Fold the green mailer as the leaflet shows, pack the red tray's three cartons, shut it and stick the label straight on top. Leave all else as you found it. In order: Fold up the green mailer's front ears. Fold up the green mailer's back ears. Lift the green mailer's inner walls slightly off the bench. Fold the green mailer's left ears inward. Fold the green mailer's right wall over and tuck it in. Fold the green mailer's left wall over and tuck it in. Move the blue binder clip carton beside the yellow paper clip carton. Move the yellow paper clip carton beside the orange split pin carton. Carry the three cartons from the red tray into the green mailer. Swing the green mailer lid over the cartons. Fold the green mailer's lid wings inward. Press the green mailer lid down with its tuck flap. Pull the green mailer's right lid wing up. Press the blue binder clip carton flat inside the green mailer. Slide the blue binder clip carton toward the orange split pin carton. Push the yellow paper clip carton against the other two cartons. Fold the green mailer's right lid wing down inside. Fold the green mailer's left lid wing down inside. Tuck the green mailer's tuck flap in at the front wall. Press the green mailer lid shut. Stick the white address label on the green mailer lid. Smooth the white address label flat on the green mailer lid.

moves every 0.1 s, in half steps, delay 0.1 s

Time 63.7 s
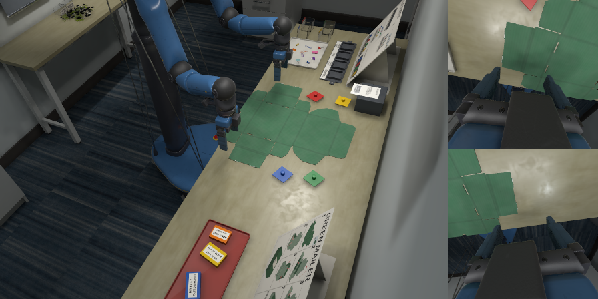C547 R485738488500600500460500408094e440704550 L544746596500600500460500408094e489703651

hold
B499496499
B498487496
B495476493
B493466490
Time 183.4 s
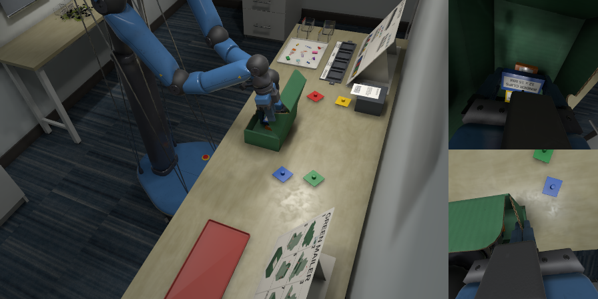C547 R526731505522597492462501407006e441700530 L530768537506600497409507541084e476697600

hold
L503500503
L511504522
L518508541
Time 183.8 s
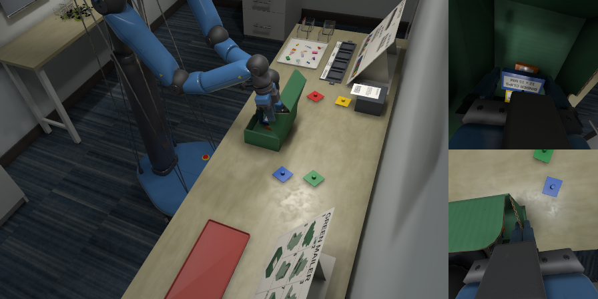C547 R527731505522597492462501407006e441700530 L531768539506600497409507541094e476698601

L520510548
L519510547
L515512541
L513512534
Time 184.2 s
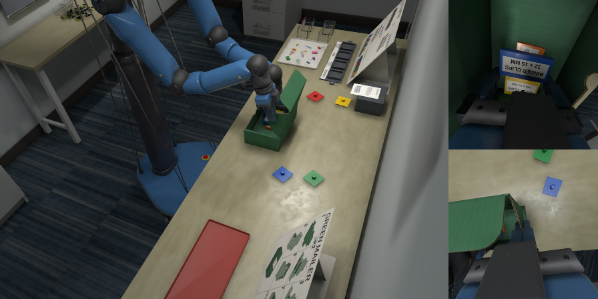C547 R527731505522597492462501407006e441700530 L535771549506600497409507541094e476701607

L507508519
hold
L500500500
L498500499500500500497
hold
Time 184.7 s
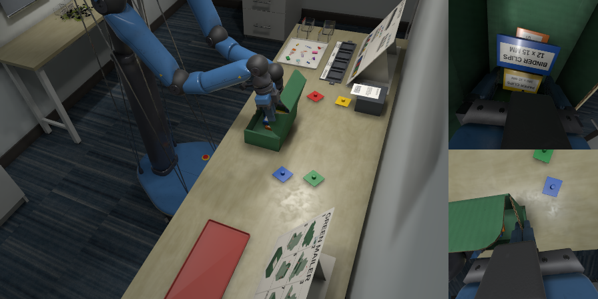C547 R527731505522597492462501407006e441700530 L536772552506600497409507541094e475702609

hold
L501500498500500500497
hold
L502500501500500500497
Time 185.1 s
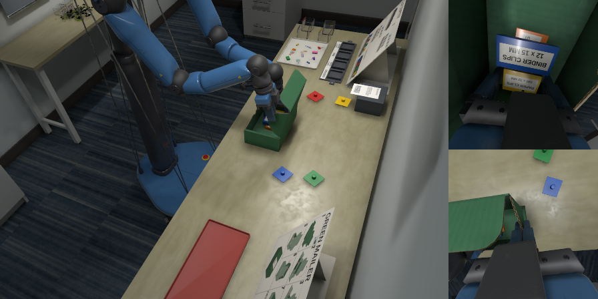C547 R527731505522597492462501407006e441700530 L536772552506600497409507541088e475702609

hold
L500500500500500500497
hold
L500500500500500500497
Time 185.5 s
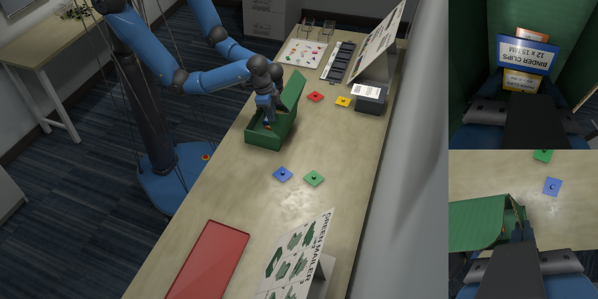C547 R527731505522597492462501407006e441700530 L536772552506600497409507541082e475702609

hold
L501500498500500500497
hold
L500500500500500500497
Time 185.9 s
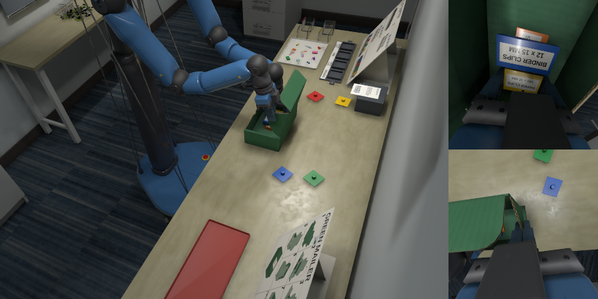C547 R526731505522597492462501407006e441700530 L536772552506600497409507541076e475702609

L500500500
hold
L500500497
L496500489
L492498478
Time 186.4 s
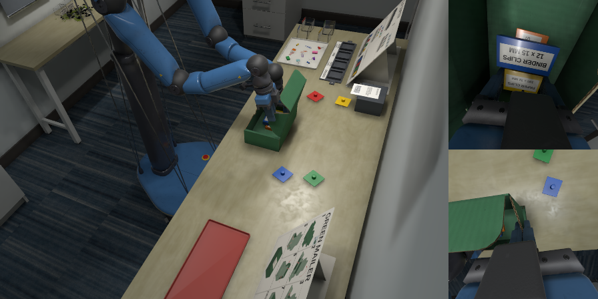C547 R527731505522597492462501407006e441700530 L535772551507600497409507541075e475702609

L489498470
L487500469
L487500471
L489500475
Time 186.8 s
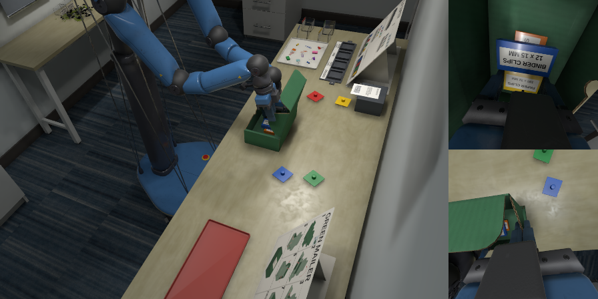C547 R527731505522597492462501407006e441700530 L533772544507600497409507541075e476700604

L491500482
L496500489
hold
hold
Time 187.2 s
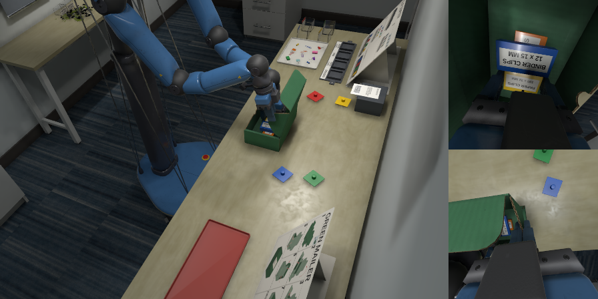C547 R527731505522597492462501407006e441700530 L531772542506600497409507541075e476699603

hold
L500500500500500500513
L500502500
hold
L500494500
L499460502
L499422504500502500494
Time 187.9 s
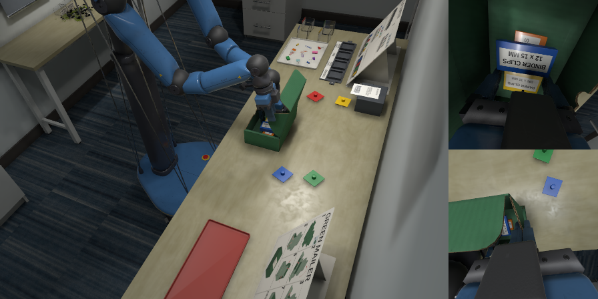C547 R527731505522597492462501407006e441700530 L531770542506600497409507541088e475699603

L497406516498502496500
L493406530495500491483
L487416554493500484500
L483428574491498480486
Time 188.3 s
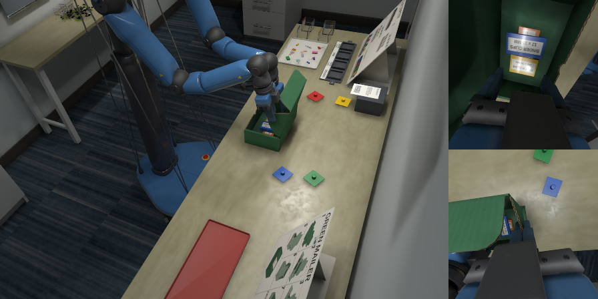C547 R527731505522597492462501407006e441700530 L530750547512599494410514542071e469705611

L484438582485494480500
R497506503498500499500 L489444579481488482496
R493508505496498492500 L506450559472474493500
R487510510493496484500 L523452538462462502496
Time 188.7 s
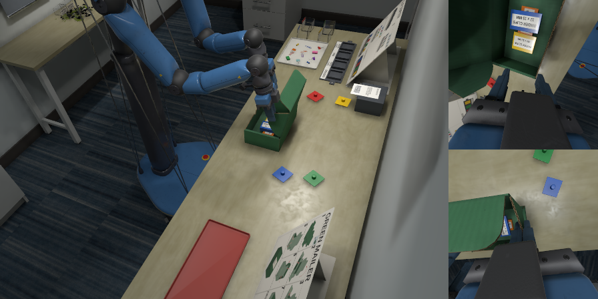C547 R526731505523597492462501407006e440700530 L527737562526595485411530535056e459710624

R481512513488496474500 L534452525456456505500
R477514515484496469500 L536452522455454507496
R476516516483498468500 L536450522455454507500
R477514515486500470500 L535454521456456505500
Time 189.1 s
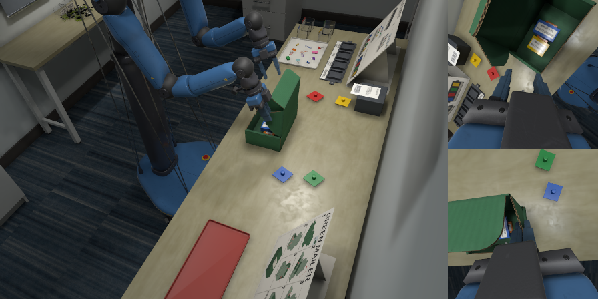C547 R522734508543589484465500406006e421709537 L535725569532587462405531489048e456712631

R485508508493502481500 L535472511464464506500
L535494498473474504500
L532520483486486501500
L526538475496496502497
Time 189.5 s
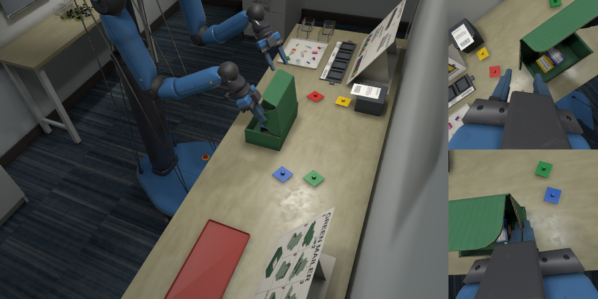C547 R519735510553582479464499407006e414711539 L542721571540577450411521460048e456712633

L517530480500500500497
L507516488501500498497
R497498500498500499500 L501506496
hold
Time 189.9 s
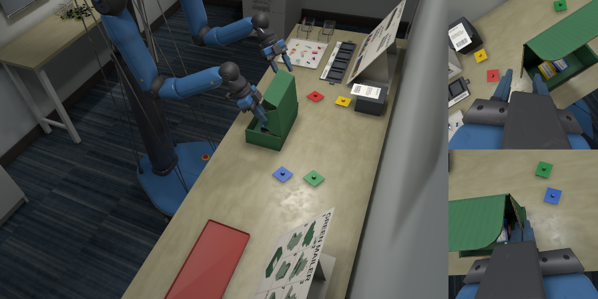C547 R520736509553582479464499407006e414711539 L545727567540577450411521459045e457712632

hold
hold
hold
hold
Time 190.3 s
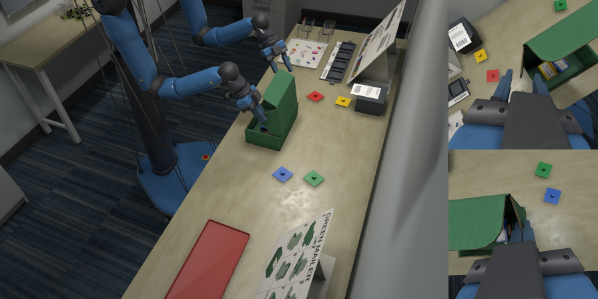C547 R519735509553582479464499407006e414711539 L545727567541577450411521459045e457712632

hold
L510514491503492513497
L521528481506486524500
L518528481508492522500
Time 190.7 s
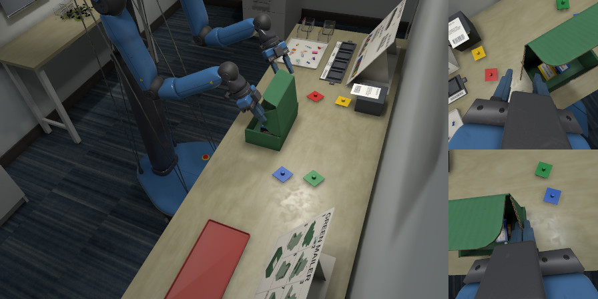C547 R519735509553582479464499407006e414711539 L547729565538580453412516456045e459711631

L510520488506498515500
R500500500 L504508495504500508464
L500500500
hold
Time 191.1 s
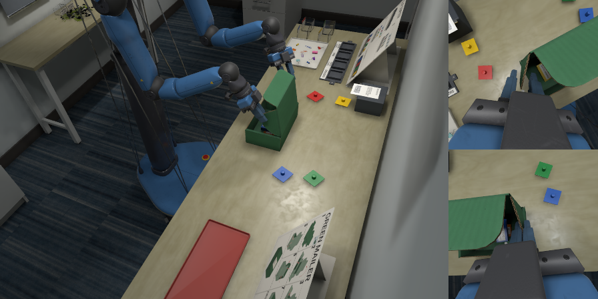C547 R520736509553582479465499407006e414711539 L549733563530585457411509455021e466709626

hold
hold
L500500500500500500497
hold
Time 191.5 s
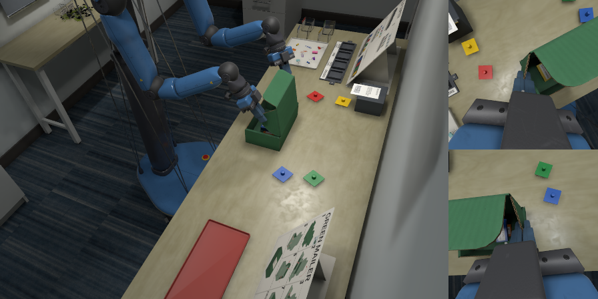C547 R519736509553582479464499407006e414711539 L549732563530585457411509455002e466709626

L497500500498498499500
R500502503497496495500 L492502501495492496500
R499506504493492489500 L486506498492484494500
R496506507496498489500 L481506495489474494500
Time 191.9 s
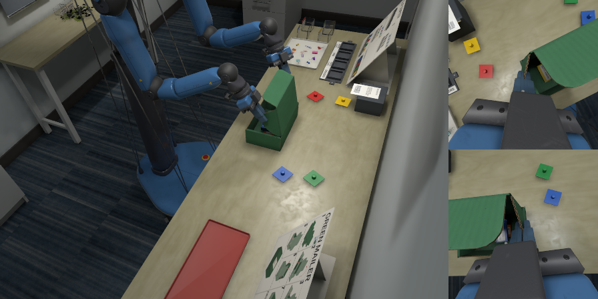C547 R520736510556580478466498406006e413711539 L548733563535583457414510450002e464710627

R495504509498508490500 L479506493488464495500
R498506509498514490500 L479506491487458497500
R498506509500514490500 L479508488484454497500
R498504509502514491500 L482506485483454499500
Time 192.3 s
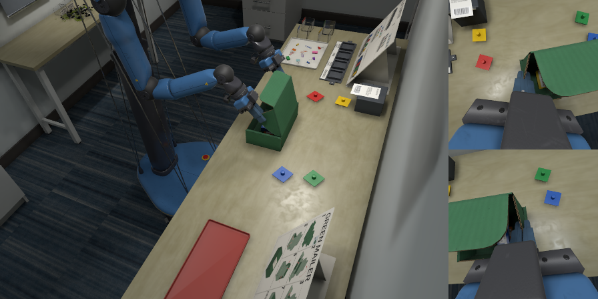C547 R519737511560575473460499408006e407712540 L544734562550578463433508426002e455712630

R501504508502514491500 L484506484484456500500
R499506507500512490500 L486506486486460498500
R496508507497510487500 L485508490484468494500
R491514508491506480500 L481516497484480484500
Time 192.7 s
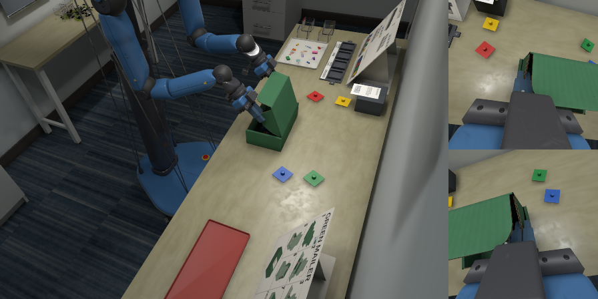C547 R518739513564570467450504413006e403713542 L540736559564572473463498407002e450712632

R485522508487504471500 L479522503483492473500
R482526509484502466500 L478528508483498468500
R484528507483500465500 L481530510484500466500
R486528507484500466500 L484532510484500466500
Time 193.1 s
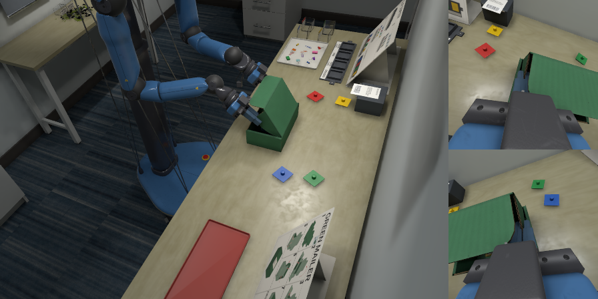C547 R515744514576551459449506414006e393713543 L537740560578554469467495406002e443713640

R491528505486498470516 L486530507486500470500
R495522503489498475500 L492524504489500478500
R496514505493498484500 L493518502492500485500
R499506504496500492500 L496510499496502492500
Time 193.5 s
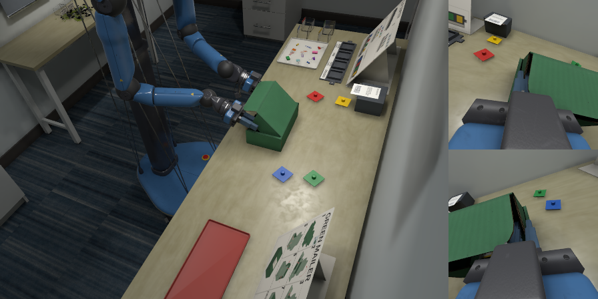C547 R514749516585529456452508412022e386712543 L534746561588532465465493407002e439712647

hold
L500500500
hold
hold
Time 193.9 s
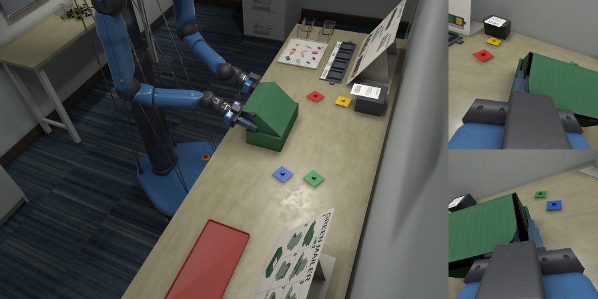C547 R513750516585528456452508413022e386712543 L534747561588531464464493407002e439712647

hold
R468490504
R437480504
R430478491496496505500
R439476486490492512510
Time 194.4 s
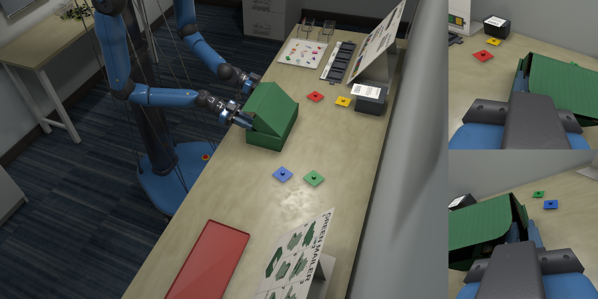C547 R505747516585529456452507412022e375710543 L534747561588531464464493407002e439712647

R454474524480482525500
R465472570471472538517
R478470586467466546500
R489468582469462550518
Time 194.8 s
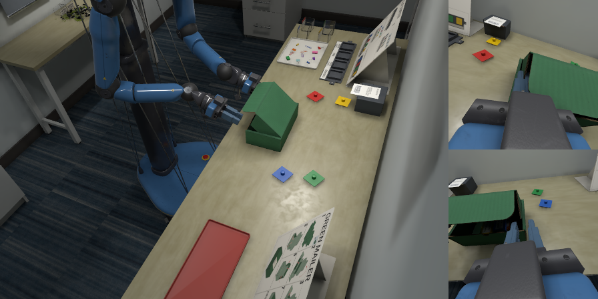C547 R495741524584541464468483407036e366708540 L534747561588531464464493407002e439712647

R502466569473460551500
R515464557475456552508
R530464543478454552500
R541464532479452550506
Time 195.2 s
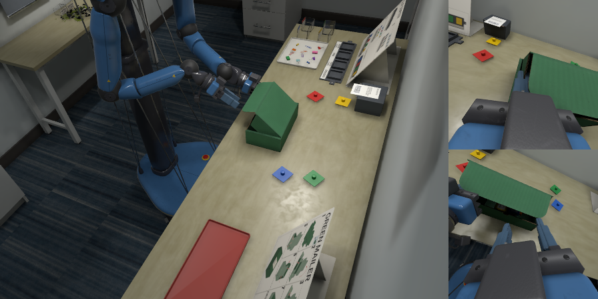C547 R495733539573565478510459409055e378711540 L534747561588531464464493407002e439712647

R553466521482450550500
R558470512483450548500
R563474503482450547500
R565478500480450549500
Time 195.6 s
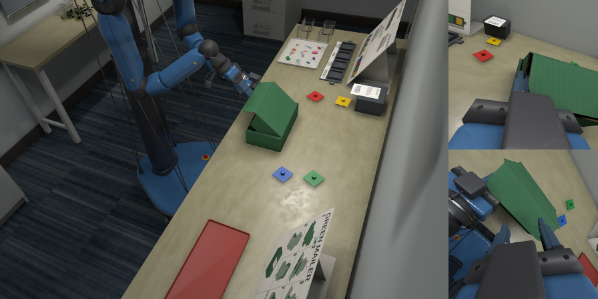C547 R505727543554584490551458425061e402713543 L534747561588531464464493407002e439712647

R562488500482454547500
R557500498485460543500
R535522498493474533500
R513542500502490523500 L500502500499500502520
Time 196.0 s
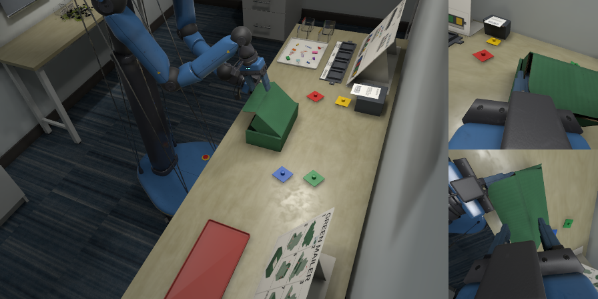C547 R520725542522597492587477457061e437703544 L534747561588531464464493407002e439712647

R500536500504498514500
R498520499502500507500
R500508500502500501500
hold
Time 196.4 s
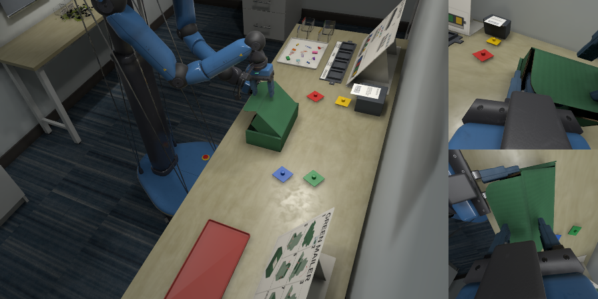C547 R521732542512599494590486458061e439702544 L534747561588531464464493407020e439712647

L500498500
hold
hold
hold
L476488522
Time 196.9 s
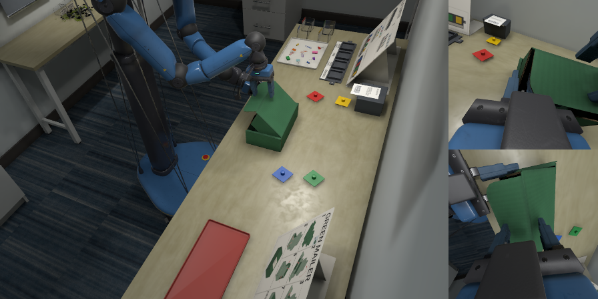C547 R521732542512599494590486458061e439702544 L534747561588532464464492407022e438712647

R501502498 L459476546
L484474567504498498500
R498500499 L523474576513498497509
L552472556525500498500
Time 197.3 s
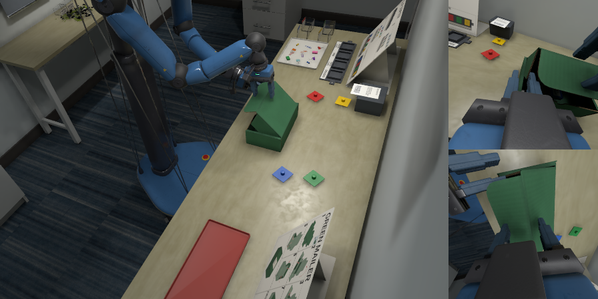C547 R521732542512599494590486458061e439702544 L530742572588532465465495406022e430710656

R501502496 L570468532535500498515
R501504496 L576466506541506500500
R501504496 L574466486543514505522
L570470462543524507500
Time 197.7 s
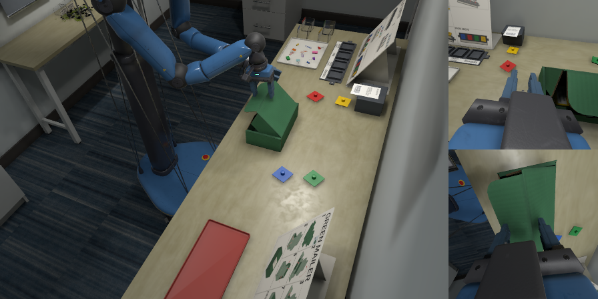C547 R521732542513599494590486458061e439702543 L543736578588539471463517409033e433712650

L567476438545536509507
R500502497 L558486418545548509500
L548496407544554510506
R498506499 L539510405541558510500
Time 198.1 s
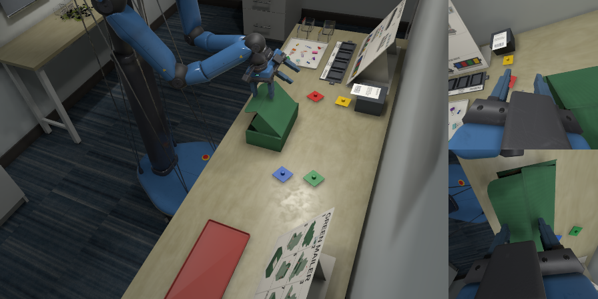C547 R521733541513599494590486458061e439702543 L558731566576554465440541431051e450712634

R498508499 L531522409539560509500
R497510500 L523534415538562508500
R496512502 L518544422538562508500
R496512502 L515554429536562507500
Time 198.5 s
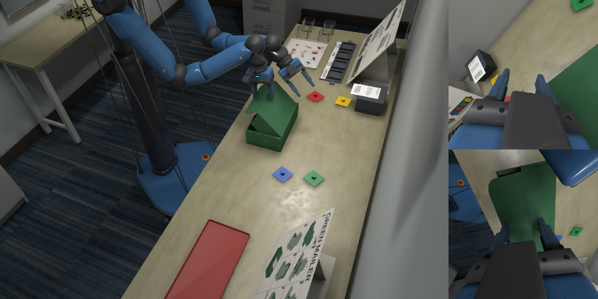C547 R521734541513599494590486458061e438703543 L566737543550574454414550486057e475704616

R496514502 L511562436536560507500
R496514502 L504568454530548504500
R499514502498500499500 L497570472522534502500
R499512502 L484558494512520502500
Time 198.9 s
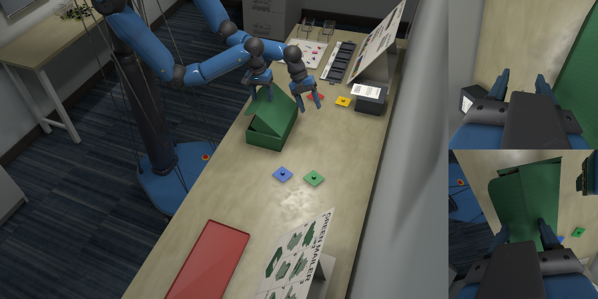C547 R520737542513599494590486458061e436704544 L568751531529586458416544532057e489692604

R496512502500500500497 L475536511
R499518502495500491500 L480518512
R503522500491502480500 L491506505
R508522496489500475500
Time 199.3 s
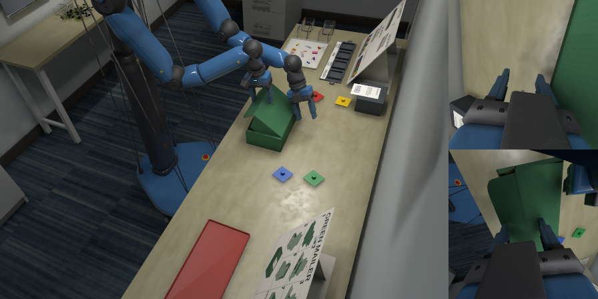C547 R520740542518598491589480459061e431706544 L564758532526588459418542539057e487694605

R511522493488500477495
R515520492493500484500
R519518490496500492500
R516510493
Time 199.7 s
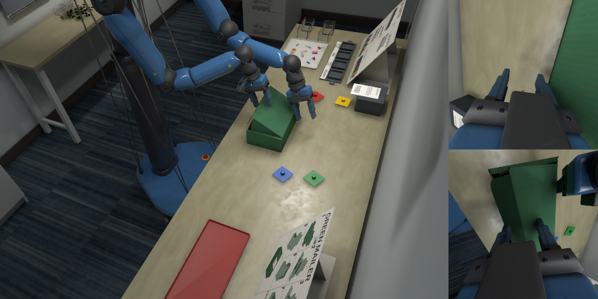C547 R522745541532594485585465460055e426708544 L564758532526588459418542538056e487694605

R508504496
hold
hold
R504506501496500492500
